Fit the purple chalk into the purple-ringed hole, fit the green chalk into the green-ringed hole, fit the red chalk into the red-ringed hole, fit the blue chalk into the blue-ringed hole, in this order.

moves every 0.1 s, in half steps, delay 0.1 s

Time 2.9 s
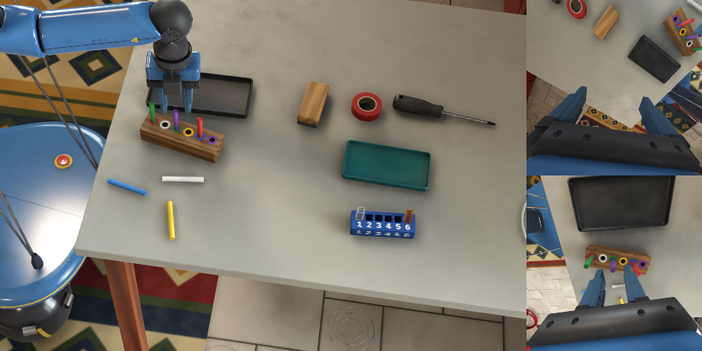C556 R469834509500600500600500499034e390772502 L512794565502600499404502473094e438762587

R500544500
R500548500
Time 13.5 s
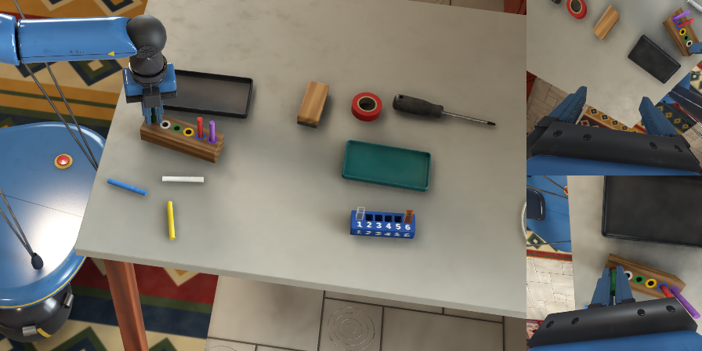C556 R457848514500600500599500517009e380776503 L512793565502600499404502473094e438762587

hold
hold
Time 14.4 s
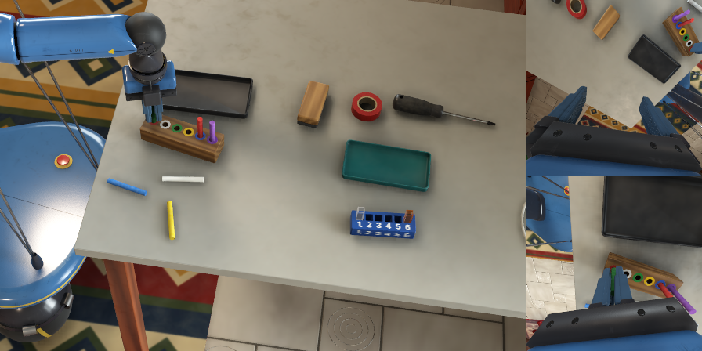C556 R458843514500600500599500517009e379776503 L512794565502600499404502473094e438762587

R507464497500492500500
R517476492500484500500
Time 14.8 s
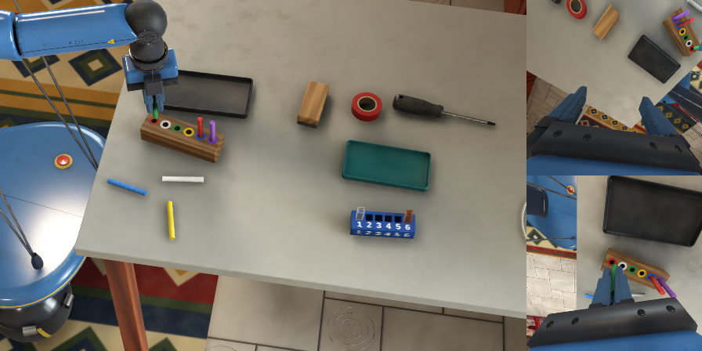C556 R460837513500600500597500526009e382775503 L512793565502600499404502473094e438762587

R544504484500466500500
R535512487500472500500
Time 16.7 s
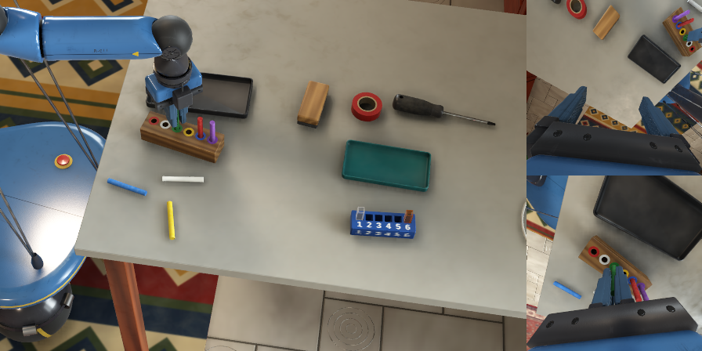C556 R469843509500600500587500549009e391772503 L512794565502600499404502473094e438762587

R500512500
R500512500
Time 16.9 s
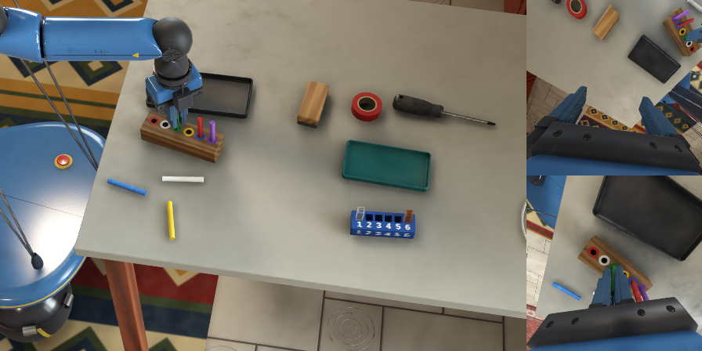C556 R469845509500600500587500549009e391772503 L512794565502600499404502473094e438762587

R500514500
R500514500
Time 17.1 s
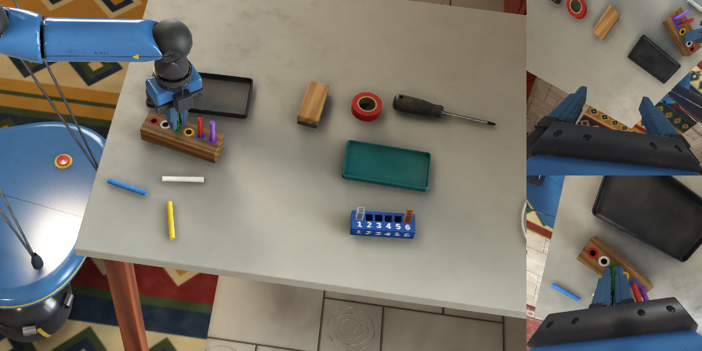C556 R469846509500600500587500549009e391772503 L512794565502600499404502473094e438762587

R500512500
R500510500
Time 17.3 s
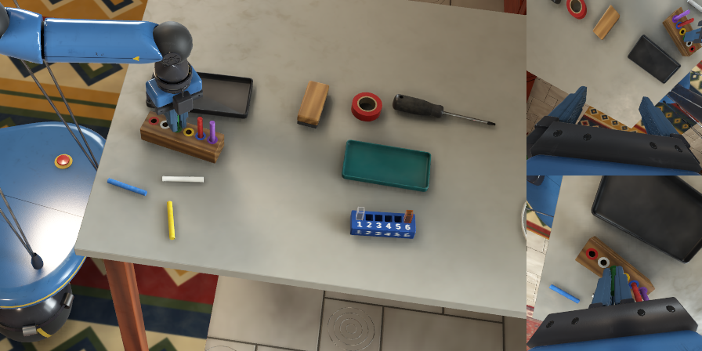C556 R469847509500600500587500549009e392772503 L512794565502600499404502473094e438762587

R500508500
hold
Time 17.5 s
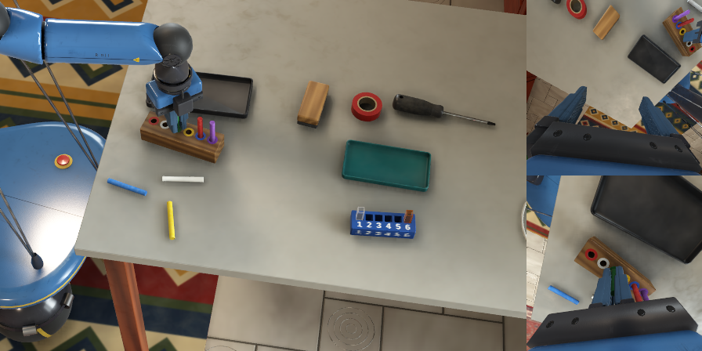C556 R469848509500600500587500549009e392771503 L512794565502600499404502473094e438762587

hold
hold
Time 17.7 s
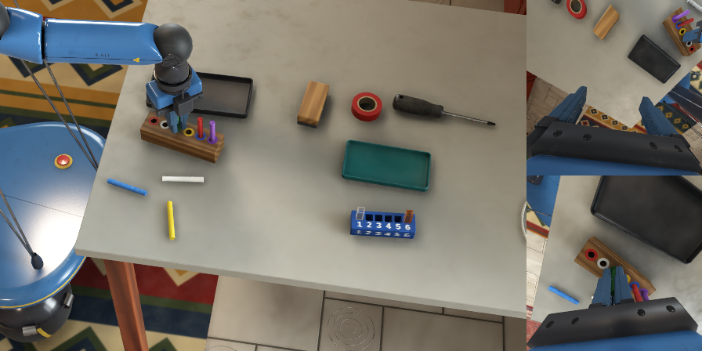C556 R469848509500600500587500549009e392771503 L512794565502600499404502473094e438762587

R500506500500500500525
hold
hold
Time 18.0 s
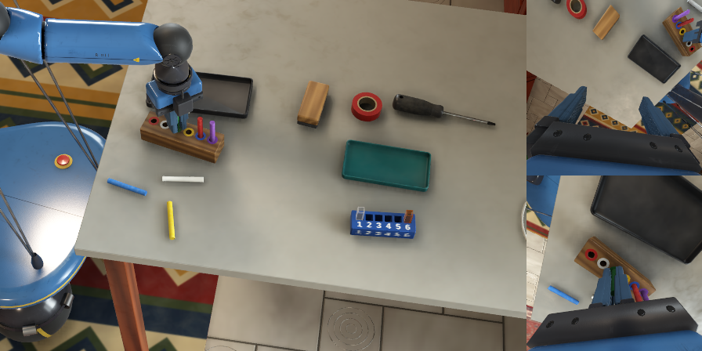C556 R469848509500600500587500549017e392771503 L512794565502600499404502473094e438762587

hold
hold
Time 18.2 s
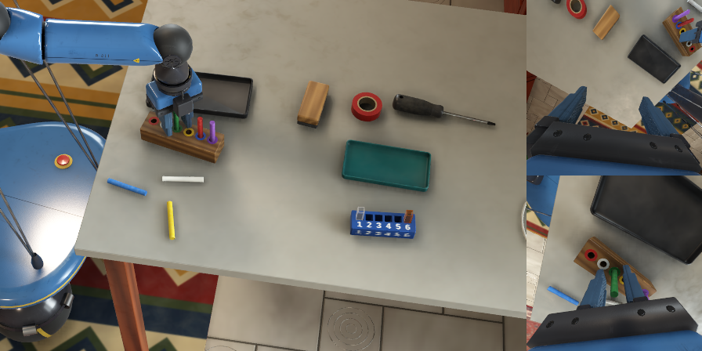C556 R469848509500600500587500549034e392771503 L512794565502600499404502473094e438762587

hold
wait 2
R500492500
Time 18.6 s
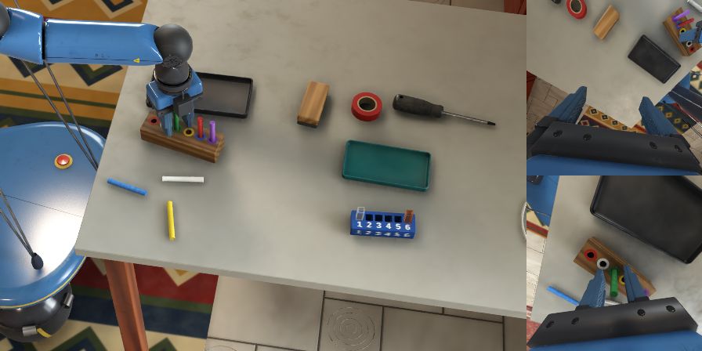C556 R469848509500600500587500549034e392771503 L512794565502600499404502473094e438762587

R500482500
R500468500
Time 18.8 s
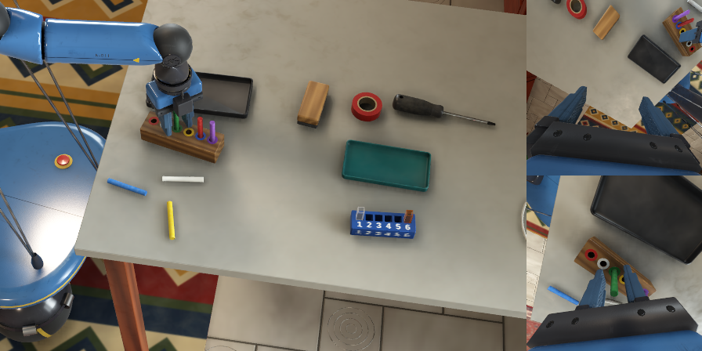C556 R469847509500600500587500549034e391772503 L512794565502600499404502473094e438762587

R500456500
R499452502
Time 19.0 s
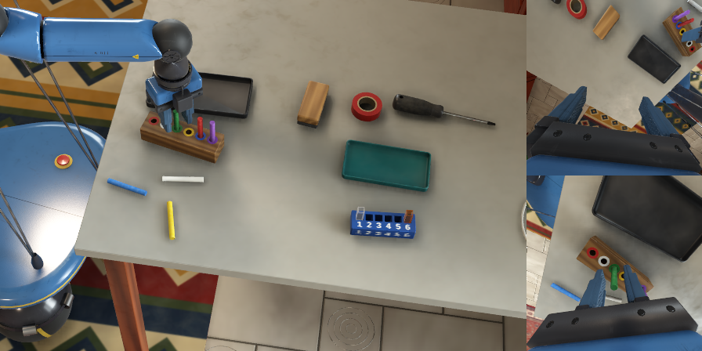C556 R469842509500600500587500549034e390772502 L512794565502600499404502473094e438762587

R500456500
R516462494500492500500
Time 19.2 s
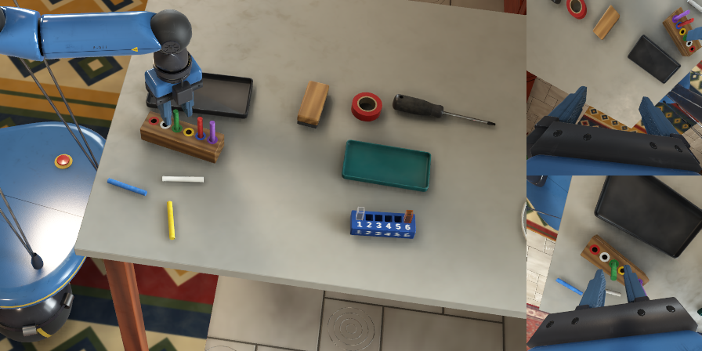C556 R469837510500600500587500549034e390772502 L512794565502600499404502473094e438762587

R533468486500486500500
R547480484500482500500
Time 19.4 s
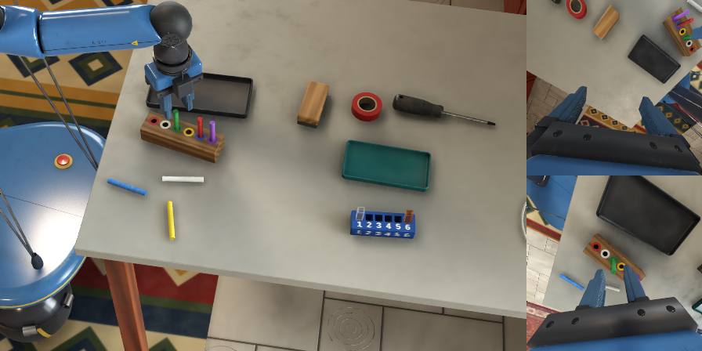C556 R473832508500600500584499554034e393771502 L512793565502600499404502473094e438762587

R553494482500478500500
R538508487500484500500
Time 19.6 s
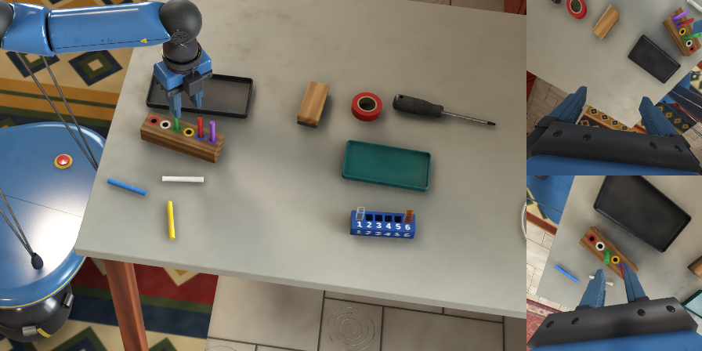C556 R477831507500600500581500559034e399768502 L512793565502600499404502473094e438762587

R516514494500492500500
R504510498
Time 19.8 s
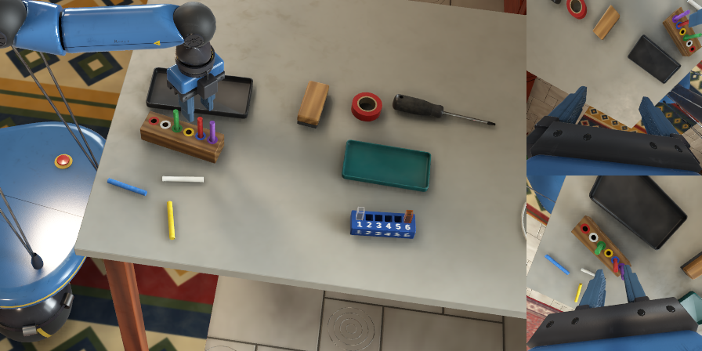C556 R481832505500600501577500564034e401767501 L512794565502600499404502473094e438762587

R500504500
hold
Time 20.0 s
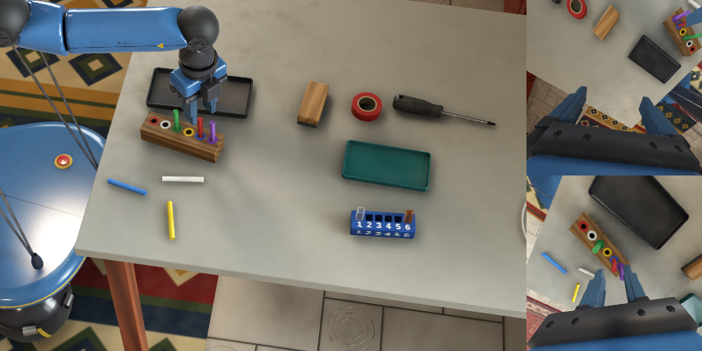C556 R481832505500600500577500564034e401767501 L512794565502600499404502473094e438762587

hold
R500514500
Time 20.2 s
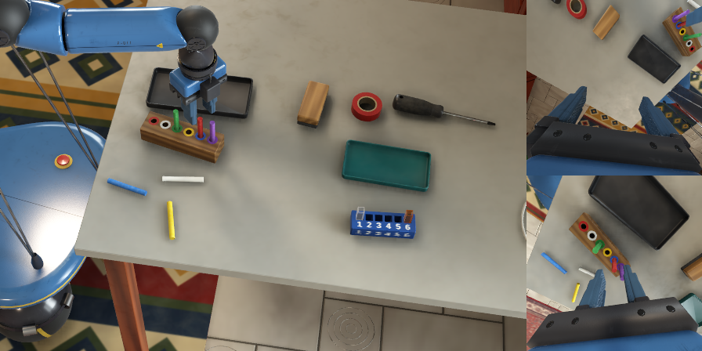C556 R481832505500600500577500564034e401767501 L512793565502600499404502473094e438762587

R500526500
R500538500
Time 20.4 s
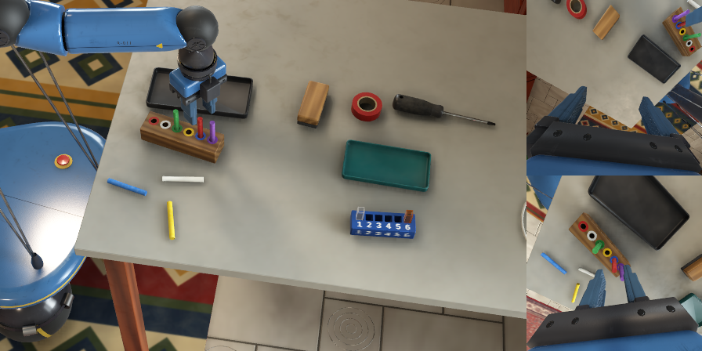C556 R481834505500600500577500564034e401767502 L512794565502600499404502473094e438762587

R500544500
R500548500
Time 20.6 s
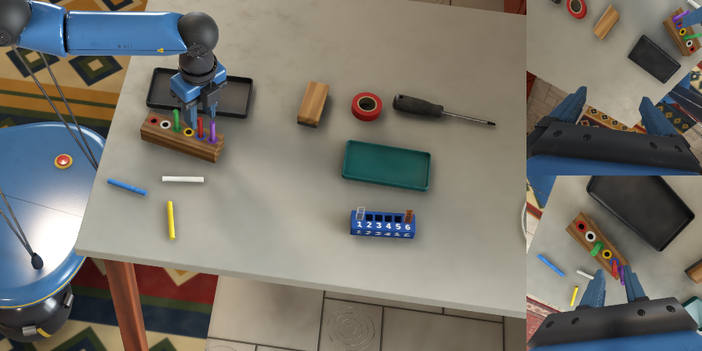C556 R481839505500600500577500564034e402766502 L512794565502600499404502473094e438762587

R500546500498500499473
R500538500
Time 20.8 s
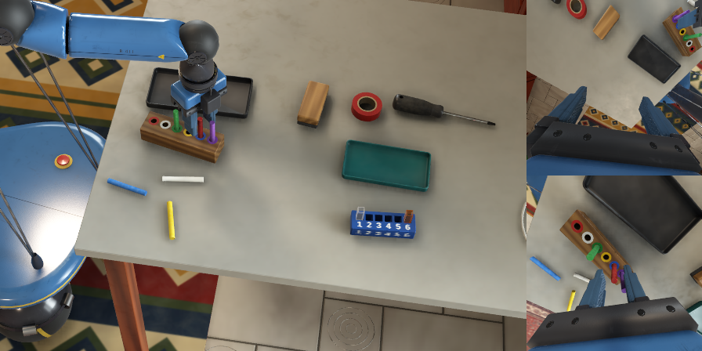C556 R481845505500600500577500564034e404765502 L512794565502600499404502473094e438762587

R502526501500500500500
R500512500
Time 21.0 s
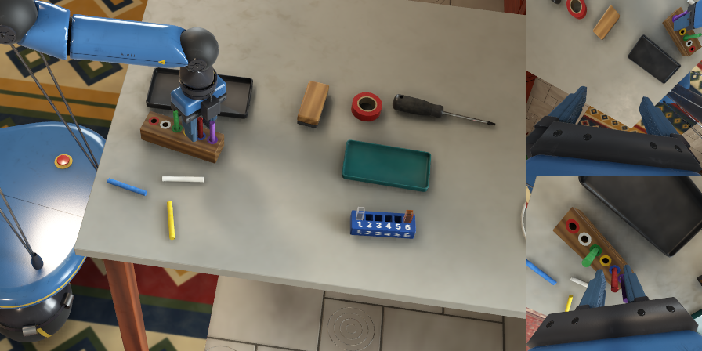C556 R481848505500600500577500564012e405764502 L512794565502600499404502473094e438762587

hold
hold
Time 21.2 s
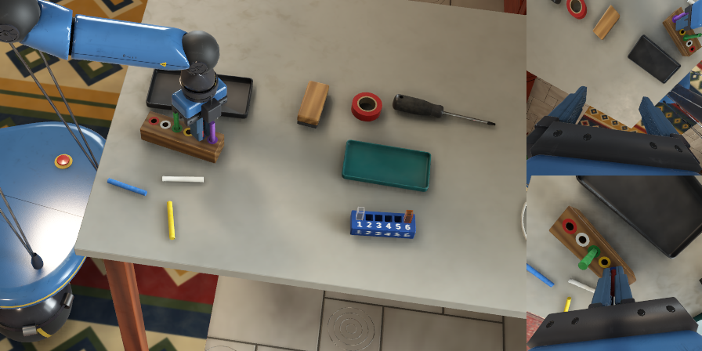C556 R481848505500600500577500564009e405764502 L512794565502600499404502473094e438762587

R500504500
hold
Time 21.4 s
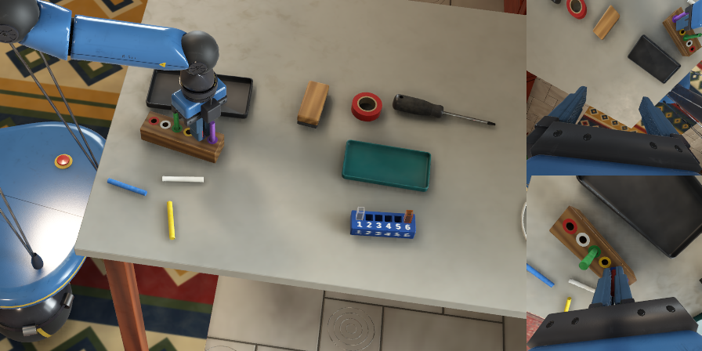C556 R481848505500600500577500564009e405764502 L512794565502600499404502473094e438762587

hold
R500492500
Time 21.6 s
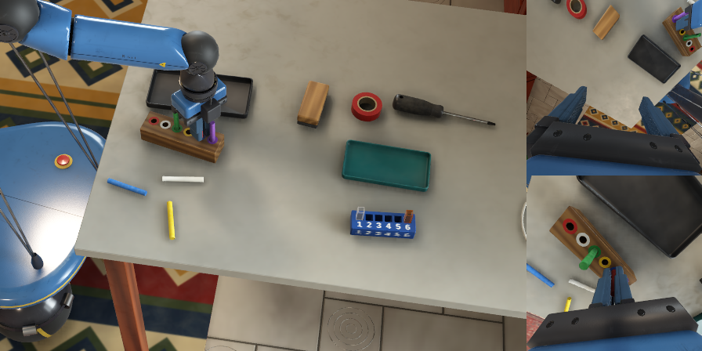C556 R481848505500600500577500564009e405764502 L512793565502600499404502473094e438762587

R500478500
R500464500
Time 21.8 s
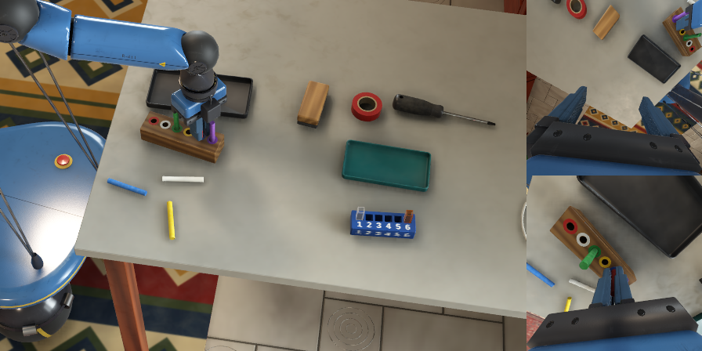C556 R481846505500600500577500564009e404765502 L512794565502600499404502473094e438762587

R500452500
R496436502500496500500
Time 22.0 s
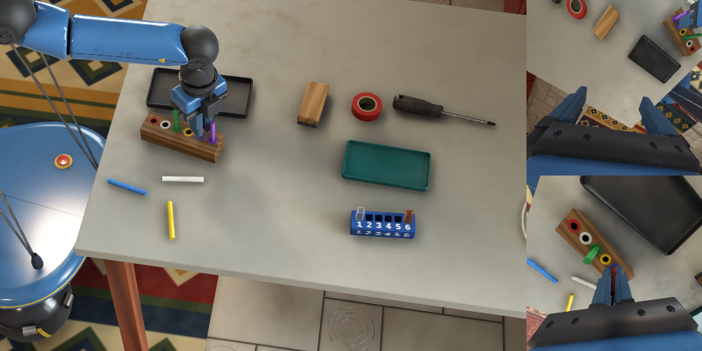C556 R481840505500600500577500564009e402766502 L512794565502600499404502473094e439762587

R491424503500494500500
R474418509500488500500
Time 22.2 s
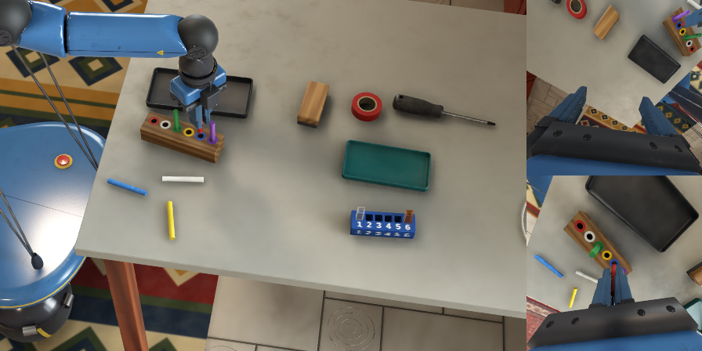C556 R480833505501600500576500565009e400768502 L512794565502600499404502473094e438762587

R454424518499480502500
R434452526499474502500
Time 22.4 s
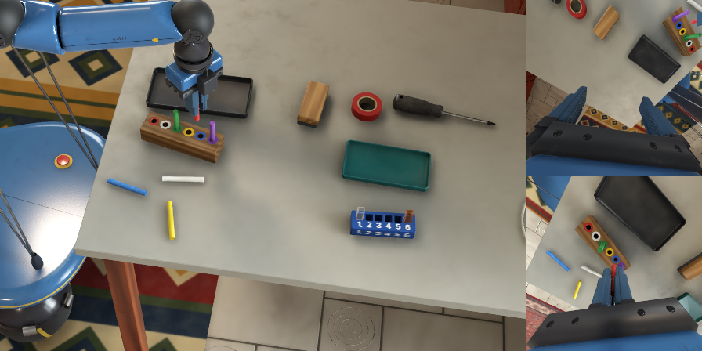C556 R477824507501600500572499569009e395770502 L512794565502600499404501473094e438762587

R419488530501470503500
R423530528502472501500
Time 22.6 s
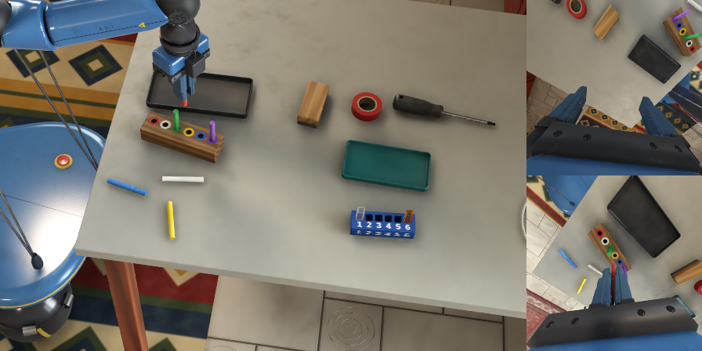C556 R469820510501600500565500576009e388773503 L512794565502600499404501473094e439762587

R439562522500476500500
R462578513499484502500
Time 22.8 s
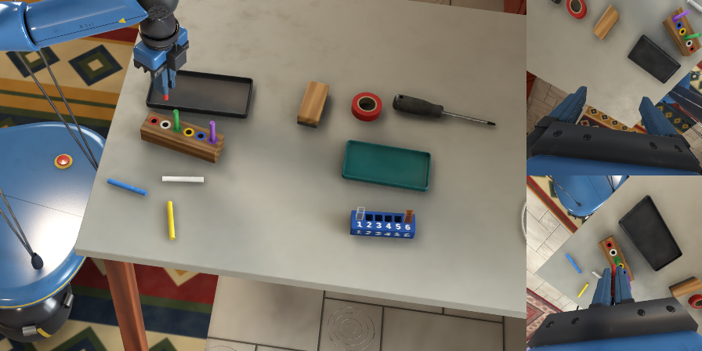C556 R461824513501600500557500583009e380775503 L512793565502600499404502473094e438762587

R484578506502490501500
R496560502
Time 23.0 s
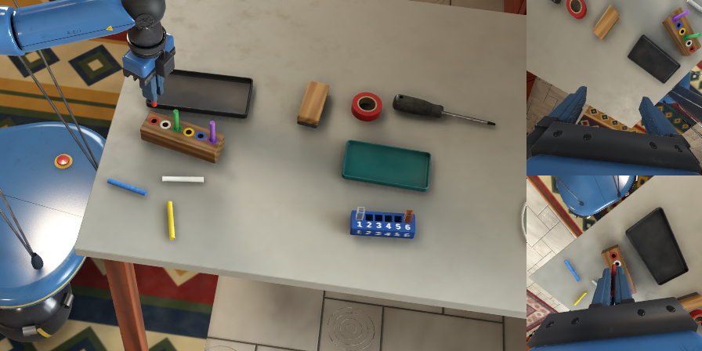C556 R458833514500600500552500585009e378776503 L512793565502600499404502473094e438762587

R497538501500498500500
R500520500
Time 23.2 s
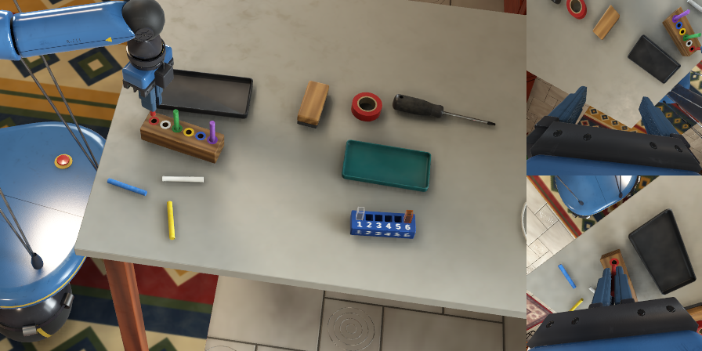C556 R458838514500600500551500586009e378776503 L512794565502600499404502473094e438762587

R499510502
hold
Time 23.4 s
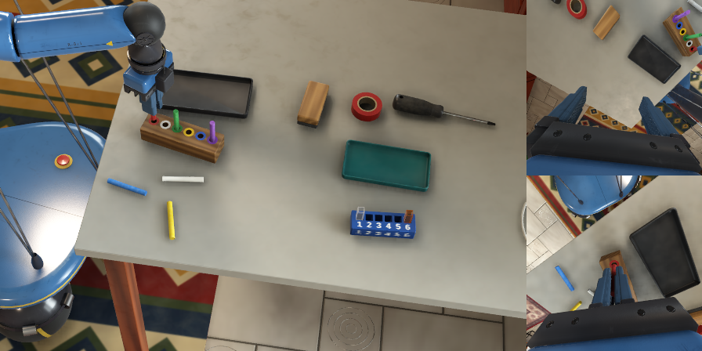C556 R458840514500600500550500586009e379776503 L512794565502600499404502473094e439762587

hold
hold
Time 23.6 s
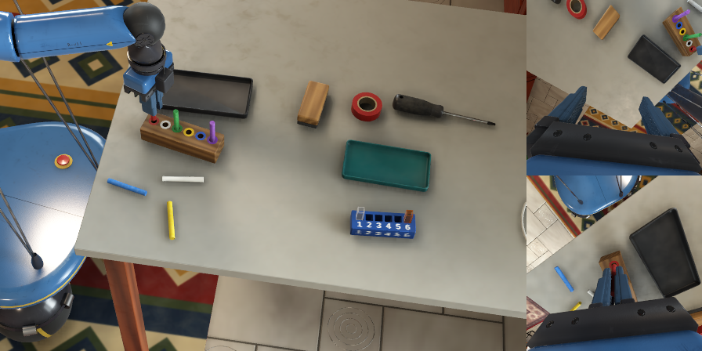C556 R457840514500600500550500586009e378776503 L512793565502600499404502473094e438762587

hold
R501506498
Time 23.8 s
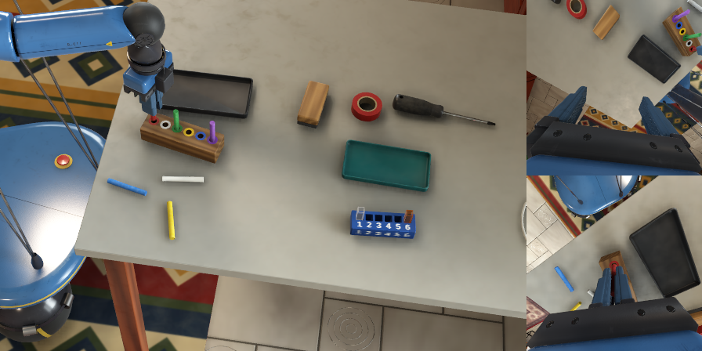C556 R457840514500600500550500586009e378776503 L512794565502600499404502473094e438762587

R500508500
R500510500
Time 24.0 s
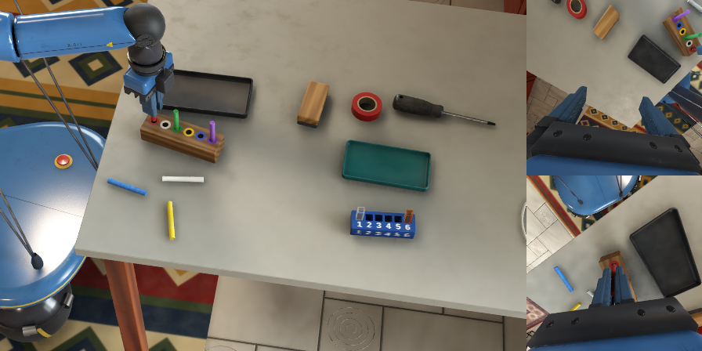C556 R458841514500600500550500586009e379776503 L512794565502600499404502473094e438762587

R500512500
R500512500
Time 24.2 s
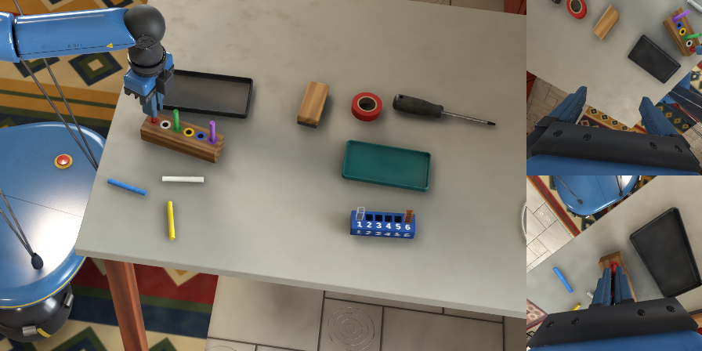C556 R458842514500600500550500586009e379776503 L512794565502600499404502473094e438762587

R500512500
R500512500
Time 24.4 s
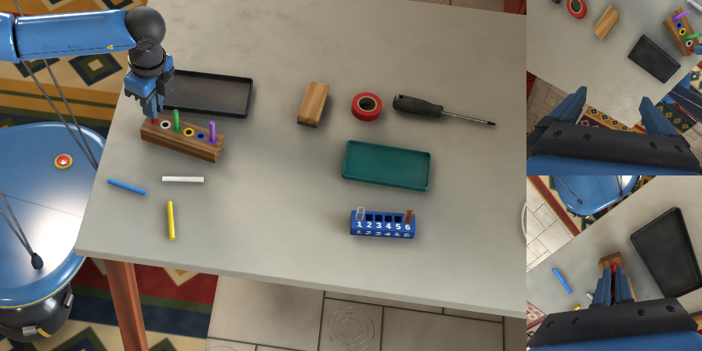C556 R458843514500600500550500586009e379776503 L512794565502600499404502473094e438762587

R500512500
R498512499
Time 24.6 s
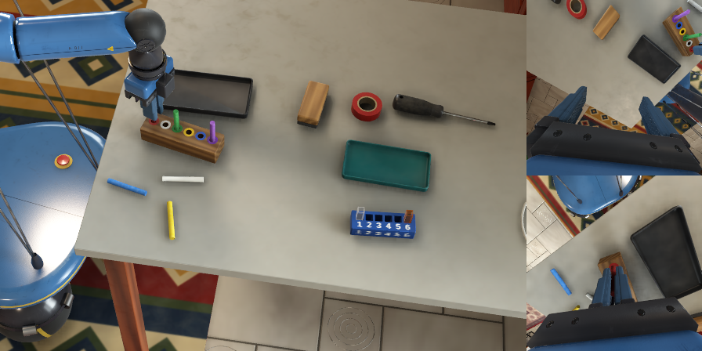C556 R458844514500600500550500586009e379776503 L512794565502600499404502473094e438762587

R498514499
R500514500
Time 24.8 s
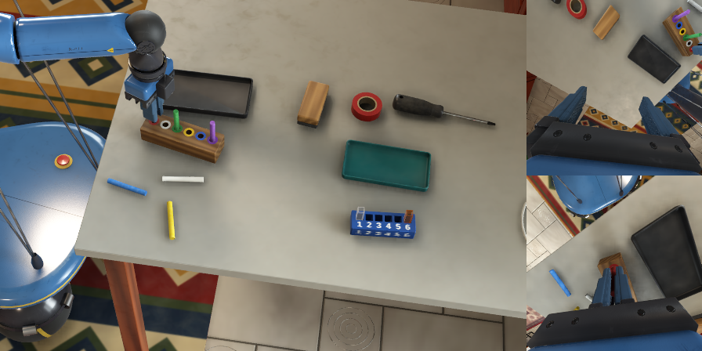C556 R457846514500600500550500586009e379776503 L512794565502600499404502473094e438762587

R500512500
R499512502
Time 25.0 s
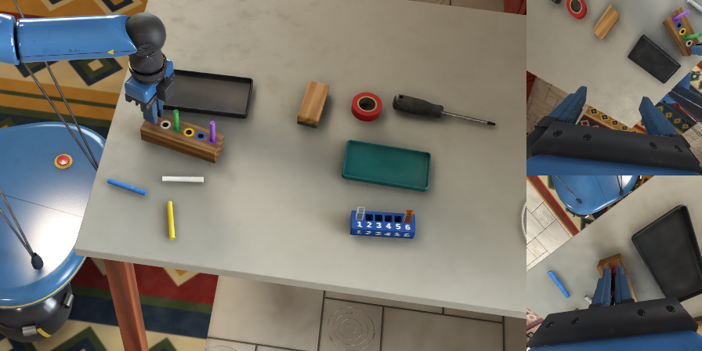C556 R458847514500600500550500586009e379776503 L512794565502600499404502473094e438762587

R499512502
hold
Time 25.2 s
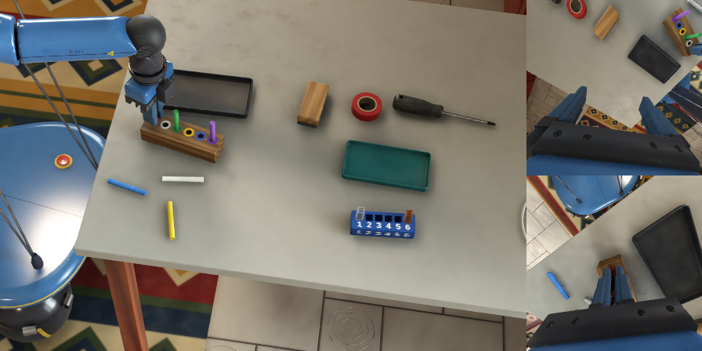C556 R457848514500600500550500586009e380776503 L512794565502600499404502473094e438762587

hold
R500504500500500500525
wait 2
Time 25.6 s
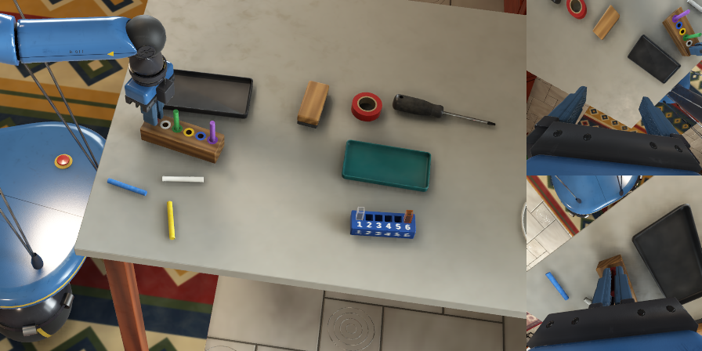C556 R457848514500600500550500586009e380776503 L512794565502600499404502473094e438762587

hold
hold
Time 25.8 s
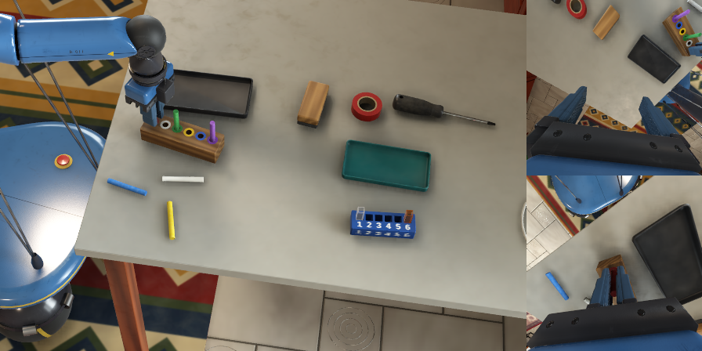C556 R457848514500600500550500586034e380776503 L512794565502600499404502473094e438762587

hold
hold
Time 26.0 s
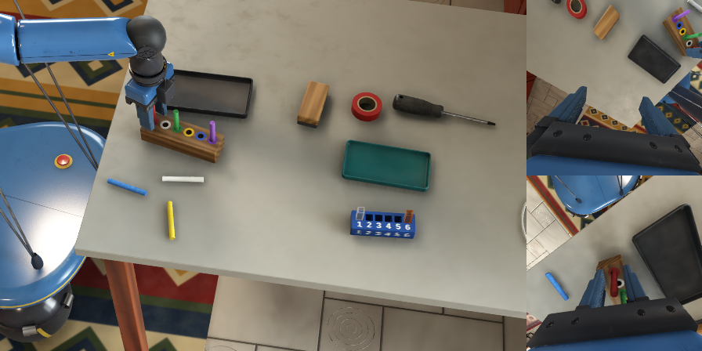C556 R457848514500600500550500586034e380776503 L512794565502600499404502473094e438762587

hold
R500492500
R500482500
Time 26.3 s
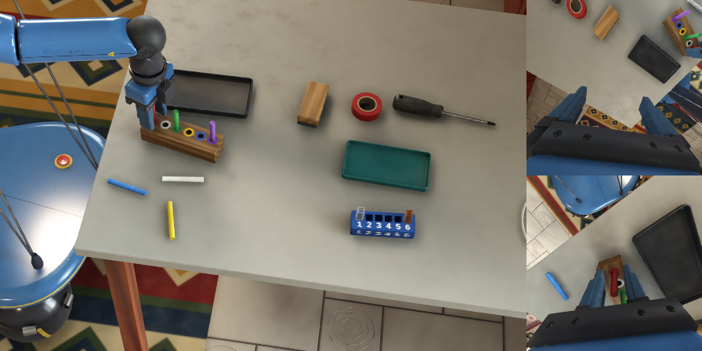C556 R457847514500600500550500586034e379776503 L512794565502600499404502473094e438762587

R500468500
R498456499
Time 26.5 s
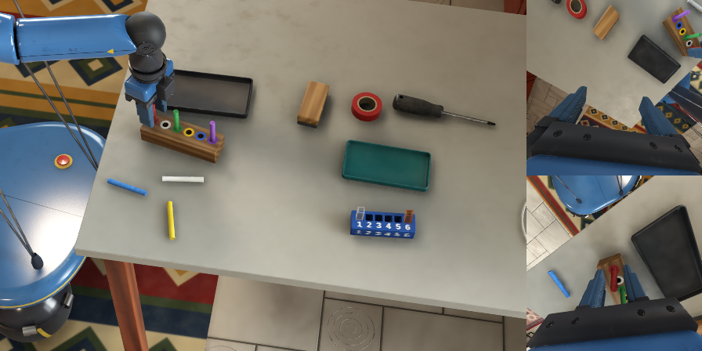C556 R457844514500600500550500586034e379776503 L512794565502600499404502473094e438762587

R500452500
R498454499
